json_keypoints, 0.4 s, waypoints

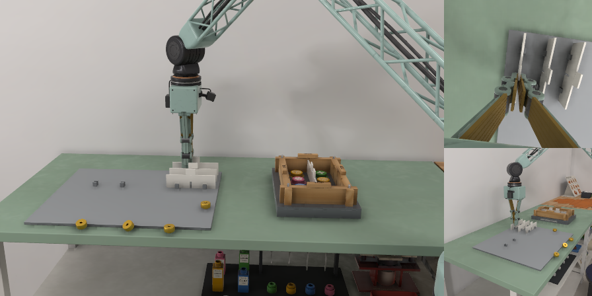R 925 -75 53, 1 0 -100, -60 80 -1, 3. Base. Camera -93 950 530, 62 -73 -29, -76 -65 0
{"arm": {"points": [924.2, -74.6, 172.9, 931.9, -84.2, 53.0, 918.2, -65.9, 52.8]}, "base": [0.0, 0.0, 0.000]}

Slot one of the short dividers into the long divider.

{"arm": {"points": [915.5, -78.5, 251.9, 922.6, -87.0, 131.9, 910.5, -70.9, 131.8]}, "base": [0.1, 0.0, 0.000]}
